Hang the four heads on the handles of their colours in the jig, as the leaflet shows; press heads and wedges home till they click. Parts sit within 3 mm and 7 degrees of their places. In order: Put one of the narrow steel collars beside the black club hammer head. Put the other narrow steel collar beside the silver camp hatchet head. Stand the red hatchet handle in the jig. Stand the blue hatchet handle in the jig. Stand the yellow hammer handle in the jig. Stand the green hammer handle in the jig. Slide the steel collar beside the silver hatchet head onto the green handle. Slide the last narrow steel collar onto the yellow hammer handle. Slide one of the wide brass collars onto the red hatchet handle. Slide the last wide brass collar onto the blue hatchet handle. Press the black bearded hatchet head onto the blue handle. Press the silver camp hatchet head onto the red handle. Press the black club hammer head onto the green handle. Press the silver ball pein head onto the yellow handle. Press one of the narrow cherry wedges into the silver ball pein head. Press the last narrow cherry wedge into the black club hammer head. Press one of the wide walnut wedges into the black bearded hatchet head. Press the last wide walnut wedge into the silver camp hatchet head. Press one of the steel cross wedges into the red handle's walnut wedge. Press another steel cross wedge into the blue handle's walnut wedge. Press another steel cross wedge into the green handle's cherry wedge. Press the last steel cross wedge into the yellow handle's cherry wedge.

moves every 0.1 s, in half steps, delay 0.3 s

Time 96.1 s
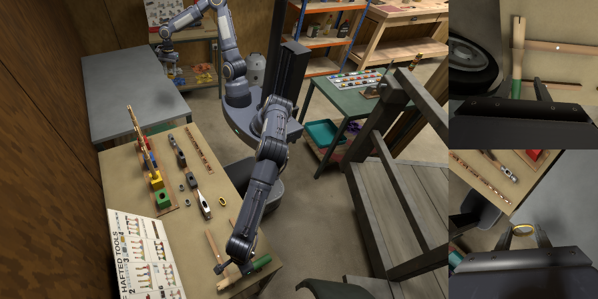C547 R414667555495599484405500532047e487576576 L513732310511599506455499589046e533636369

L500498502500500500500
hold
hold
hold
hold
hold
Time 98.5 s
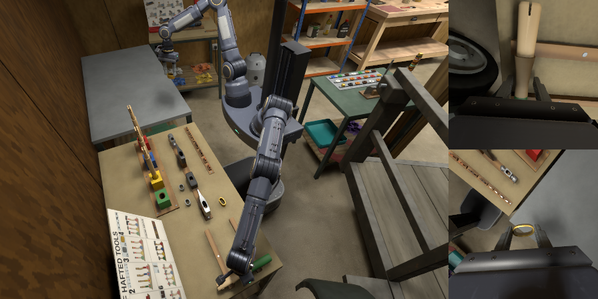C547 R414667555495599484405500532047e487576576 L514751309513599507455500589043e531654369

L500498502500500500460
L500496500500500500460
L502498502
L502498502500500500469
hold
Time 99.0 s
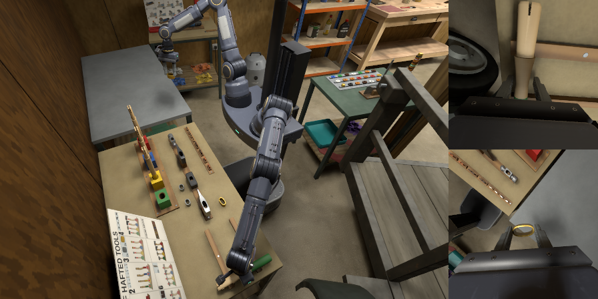C547 R414667555495599484405500532047e487576576 L514751309512599506455500589030e531654369

hold
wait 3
L500480502
L499460504498500502500
L488436514495500507500
L474426529494500513500
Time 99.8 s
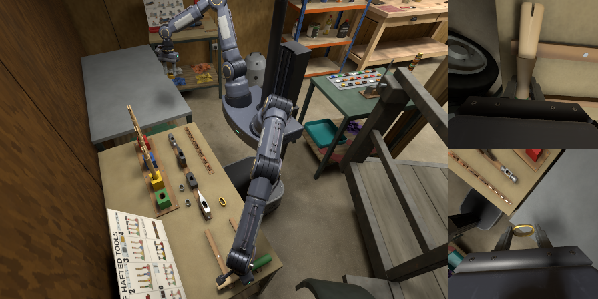C547 R414667555495599484405500532047e487576576 L514751309512599506455500589026e531653369

L453428547491500520500
L438436563487500529500
L431442573485500533500
L430442575485500533500
L430444575485500533500
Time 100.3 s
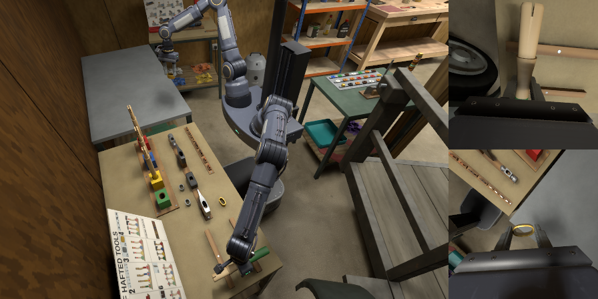C547 R414667555495599484405500532047e487576576 L507735316501600500455500589026e535624371

L430444575485500533500
L431444573485500533500
L429442573483500533500
L433444570483500533500
L431444571485500533500
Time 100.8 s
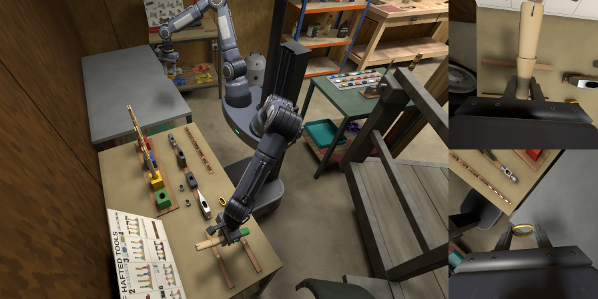C547 R414667555495599484405500532047e487576576 L488720335470594486455499589026e542603380

L429446571485500533500
L423450572483500533500
L420456568481500534500
L414460567482500536500
L412468566482500536500
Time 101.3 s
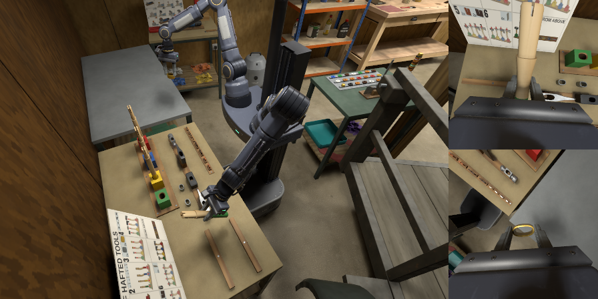C547 R414667555495599484405500532047e487576576 L469706354444578473455499589026e542595386

L409474564484500535500
L409482560481500534500e430552483
L407488559481500534500
L406494555481500534500
L404500553483500533500
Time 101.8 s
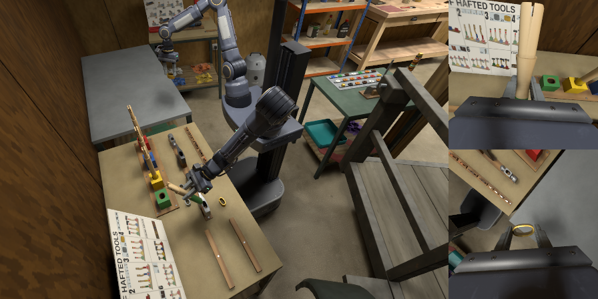C547 R414667555495599484405500532047e487576576 L446698372423552462455499589026e528601385

L414506543484500527500
L425508537486500525500
L446506526489500518500
L466504516494500511500
L485500507
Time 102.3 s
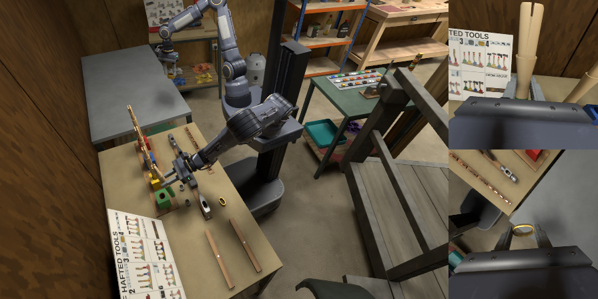C547 R414667555495599484405500532047e487576576 L421698386413522456455500589026e506622386

L498498502498500502500
hold
hold
hold
hold
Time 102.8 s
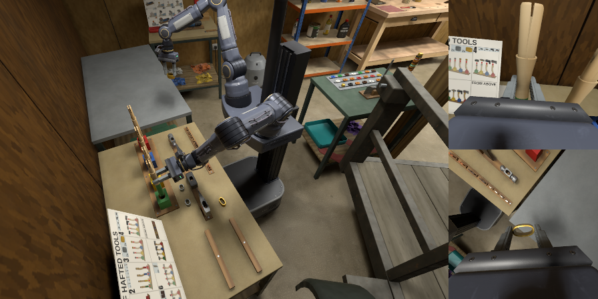C547 R414667555495599484405500532047e487576576 L414699389412514455455500589026e502626388

hold
hold
hold
L502498498
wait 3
L502508500
L500518500502500502500
L500520498
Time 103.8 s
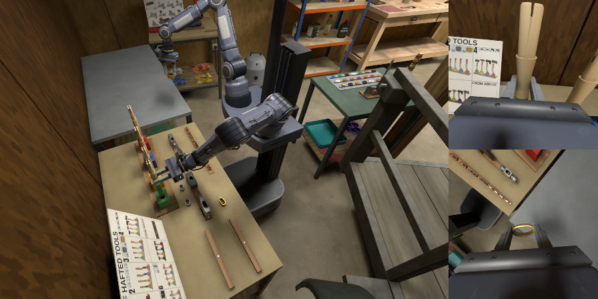C547 R414667555495599484405500532047e487576576 L415699389412514455455500589026e502626388

L502514498
L504512499
L504512501
L502512500
L502512502
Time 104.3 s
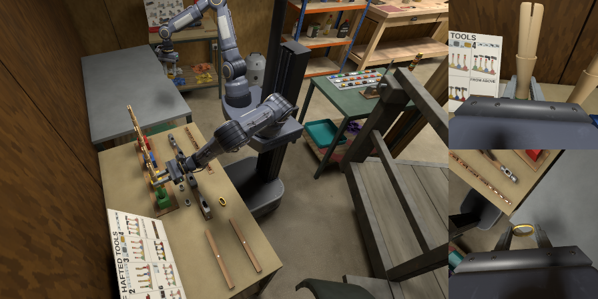C547 R414667555495599484405500532047e487576576 L414704388412514455455499589026e501631387

L502508500
hold
hold
L502496502
hold
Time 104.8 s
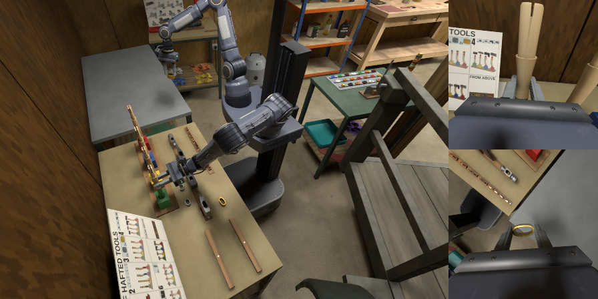C547 R414667555495599484405500532047e487576576 L414706388412514455455499589026e500633387

hold
L502512502
L502528500
L502540500
L502540500
L502534502e496536499
L502528502e498530498
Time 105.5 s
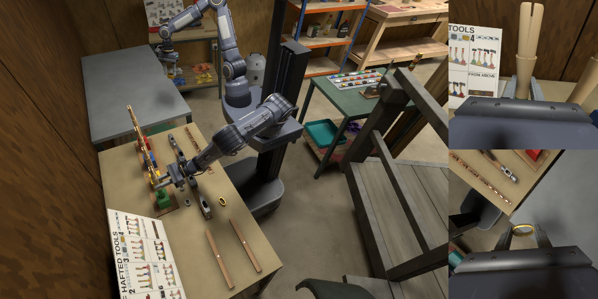C547 R414667555495599484405500532047e487576576 L414712388412514455455499589026e498637388

L502520502e500520498
L502514502
hold
L502502500
hold
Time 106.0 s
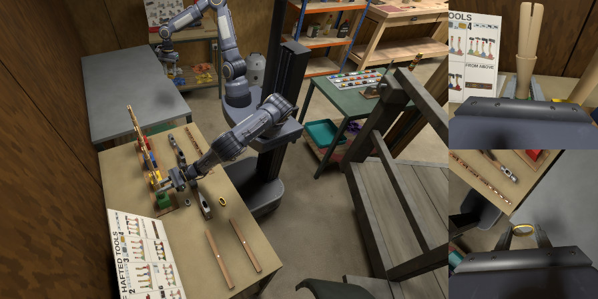C547 R414667555495599484405500532047e487576576 L414719388412514455455500589026e498644388

hold
L502498500
hold
hold
hold
L502498500500500500522
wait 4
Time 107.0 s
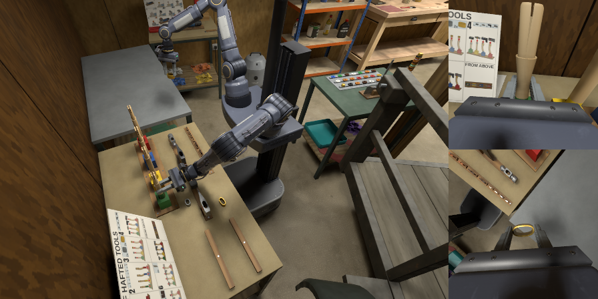C547 R414667555495599484405500532047e487576576 L414719388412514455455499589026e498644388

hold
hold
hold
L518498509
L536498518
L553496527500504498500
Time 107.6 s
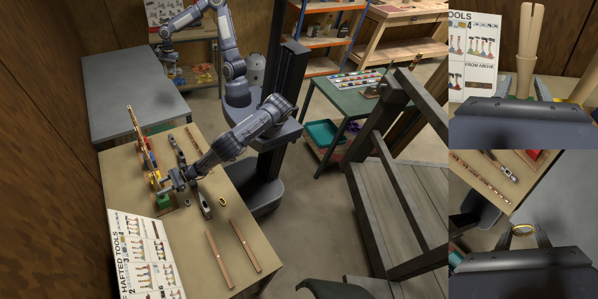C547 R414667555495599484405500532047e487576576 L414719388412514455455499589048e498644388

L562494530497506494500
L559498526495514485500
L550502520492520477500
L539506512491522473500
L528510509491524471500
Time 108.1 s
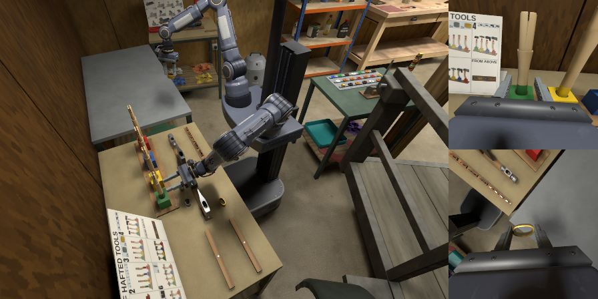C547 R414667555495599484405500532047e487576576 L427718395410518460460503592048e501639386

L523512506491524471500
L521512505491524473500
L519510503491524473500
L516510499491524471500
L514512500491524471500
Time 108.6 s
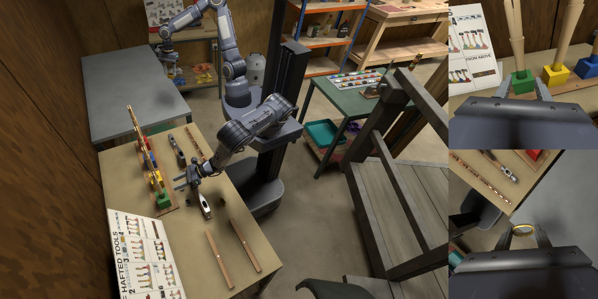C547 R414667555495599484405500532047e487576576 L435721397411538477483519597048e504626386

L514512500491524471500
L514512498491524471500
L513512496491524473500
L513512496491524471500
L514512498491522471500
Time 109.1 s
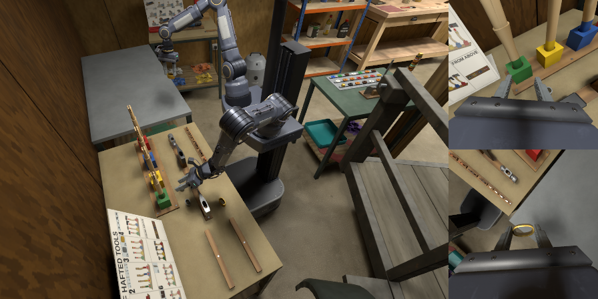C547 R414667555495599484405500532047e487576576 L438724397420559492511528595048e506615389

L511510496491522473500
L511512496493524473500
L513512494493524473500
L513512492491524471500
L513510492491524471500
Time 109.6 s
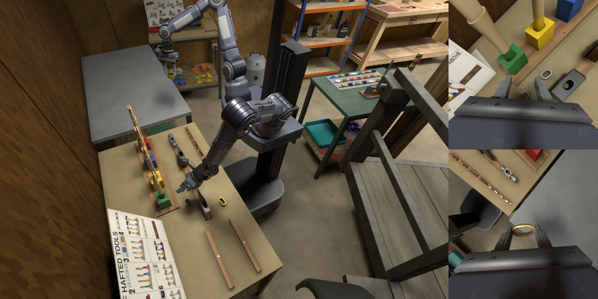C547 R414667555495599484405500532047e487576576 L441728396437578502539529587048e509610390

L511510494491524471500
L513510492491522473500
L511510492491524473500
L513512492491524471500e486518500
L513512492491522471500
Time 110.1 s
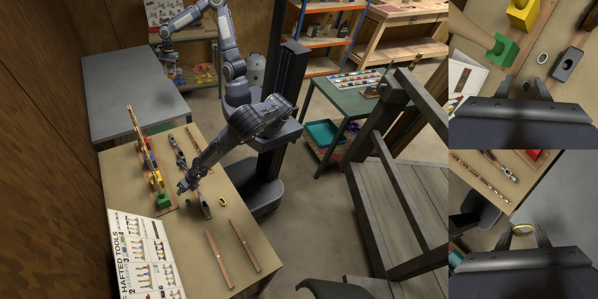C547 R414667555495599484405500532047e487576576 L444731393460592506564523573048e513614385

L511508492491524473500
L509508492491524473500
L510508490492522475500
L509506492492516479500
L507504493493512485500
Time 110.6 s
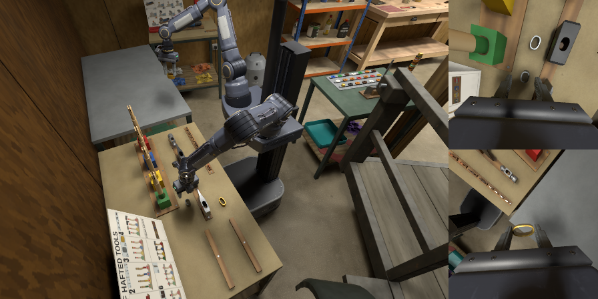C547 R414667555495599484405500532047e487576576 L446734391486599504583509555048e508619386

L505502495496508489500
L504500497
L502500500500502498500
hold
hold
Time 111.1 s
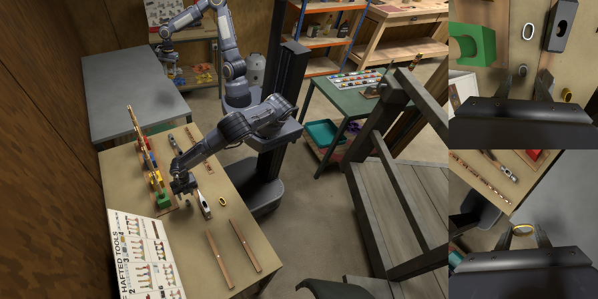C547 R414667555495599484405500532047e487576576 L448735389500600500589500546048e504622388

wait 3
L502512500500500502497
L502528500
L504538499
L502540500
L502538500
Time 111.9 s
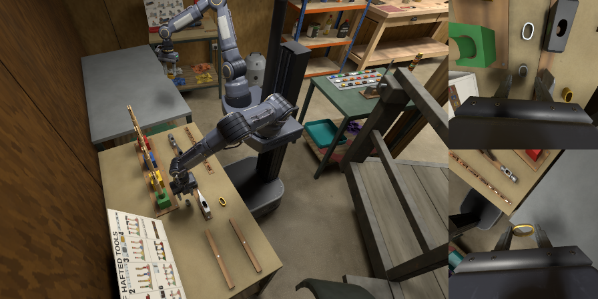C547 R414667555495599484405500532047e487576576 L448737389500600500589500546048e503624388

L502534500
L502530500
L502524500
L500512500
hold
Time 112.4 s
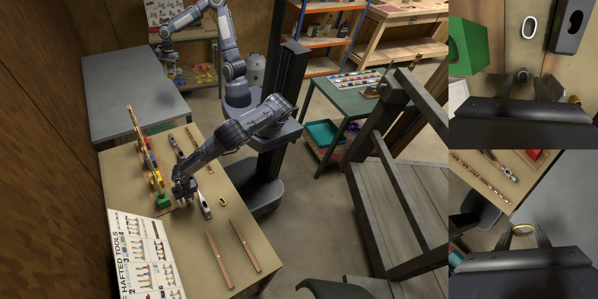C547 R414667555495599484405500532047e487576576 L448748389500600500589500546045e500631388

hold
hold
L502498500500500500460
L502498500500500500460
L502500500500500500460
L502500502500500500460
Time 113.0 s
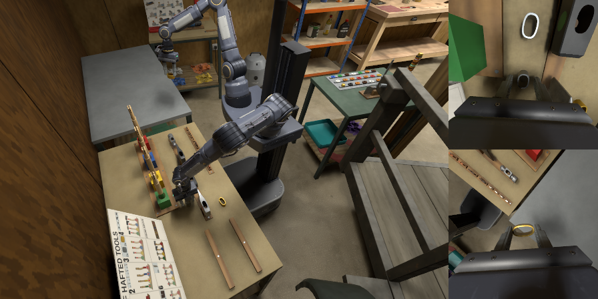C547 R414667555495599484405500532047e487576576 L448750389500600500589500546045e499632388

hold
hold
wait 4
L502480500
L502458502
L501432508
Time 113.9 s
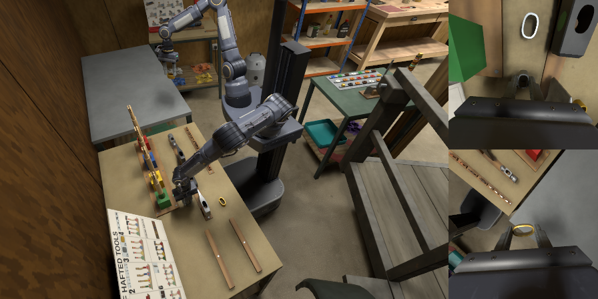C547 R414667555495599484405500532047e487576576 L448750389500600500589500546024e499632388

L502416514
L501400518
L498396523
L488392522
L481392517e521450515
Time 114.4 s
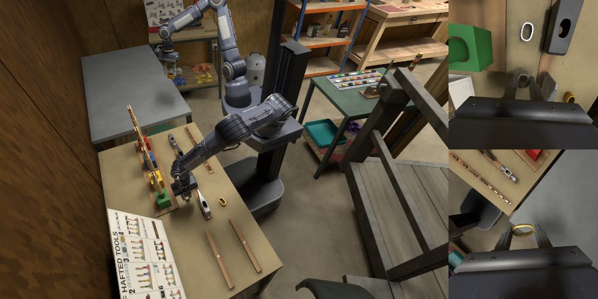C547 R414667555495599484405500532047e487576576 L448735391499600500589501546024e504618390

L472392513
L465398508
L454398504500502500500
L449404499
L450414494
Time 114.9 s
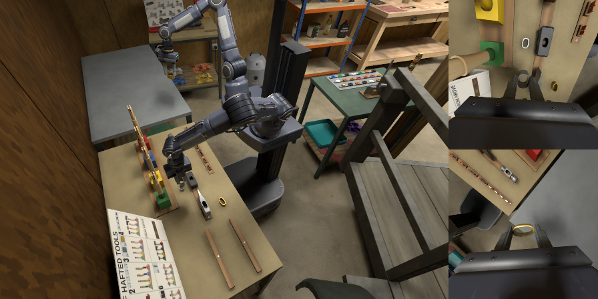C547 R414667555495599484405500532047e487576576 L443706396500600500589500546024e509604394

L454428494
L465448496
L477466496
L489482496
hold
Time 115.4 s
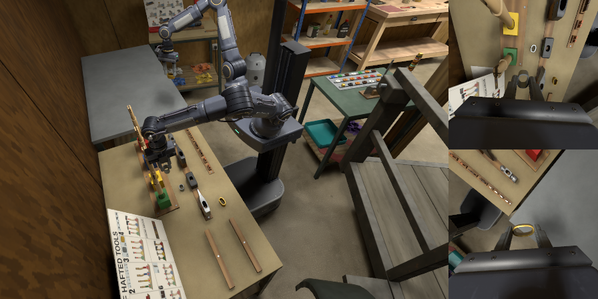C547 R414667555495599484405500532047e487576576 L429684395500600500589500545024e504603400

hold
hold
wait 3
L489500494
L473502484498500498500
L462502480
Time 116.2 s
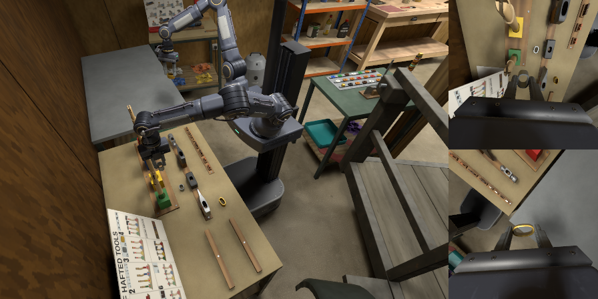C547 R414667555495599484405500532047e487576576 L427681395500600500589500545024e503603400

L460504480496500499500
L473510486
L488516492
L499516496
L502514500
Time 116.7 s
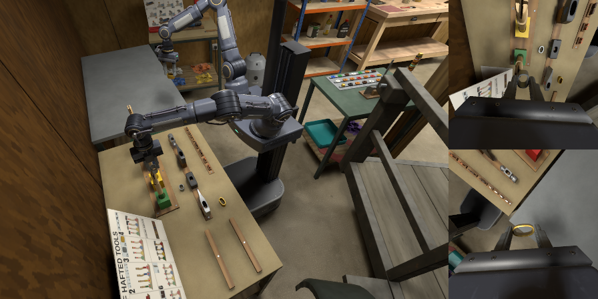C547 R414667555495599484405500532047e487576576 L418682391501600498589500545024e494612404

L502514500
L504512499
L504506499
hold
hold
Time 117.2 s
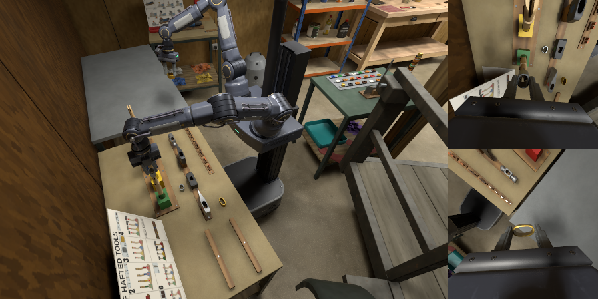C547 R414667555495599484405500532047e487576576 L417687390501600498589500545024e493614403

L502514500
L502530500
L504540499
L504540499
L504536499
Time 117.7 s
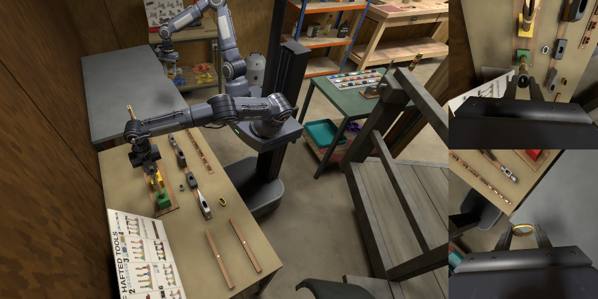C547 R414667555495599484405500532047e487576576 L417689390501600498589500545024e493615403

L502530500
L502522502
L502514502
L502506500
hold
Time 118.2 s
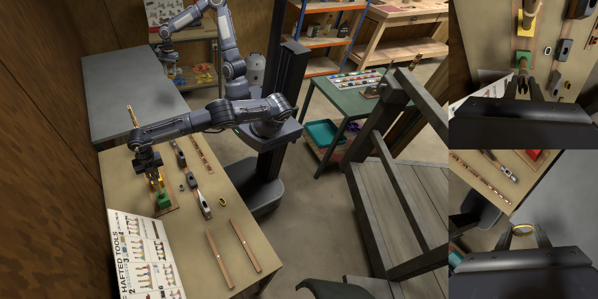C547 R414667555495599484405500532047e487576576 L418699390501600498589500545024e492619402

hold
L504500499500500500519
hold
hold
hold
hold
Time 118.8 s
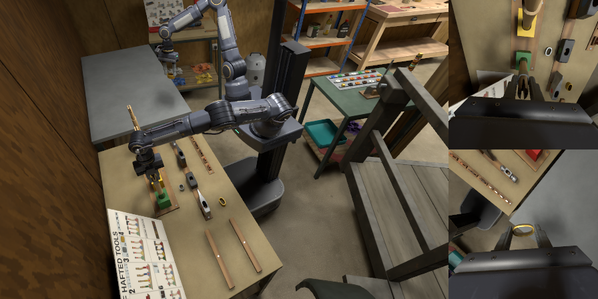C547 R414667555495599484405500532047e487576576 L418700390501600498589500545025e492619402

hold
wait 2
L502482500
L502462500
L502444502
L505436503
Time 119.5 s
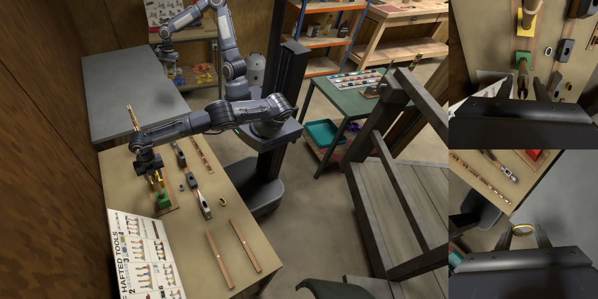C547 R414667555495599484405500532047e487576576 L418699390501600498589500545043e492619402

L514430508
L527440518502502502500e529460493
L551476536506504501500e548456482
L572516553509506503500e559454476
L575544560509506503500e553462479
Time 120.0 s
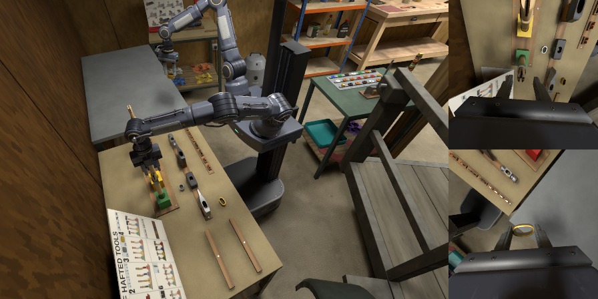C547 R414667555495599484405500532047e487576576 L420684392500600498590501544043e497610402

L573558559509506503500e543476480
L562570552509506503500
L550580544509508503500
L534590535507506503500
L519600527507506503500
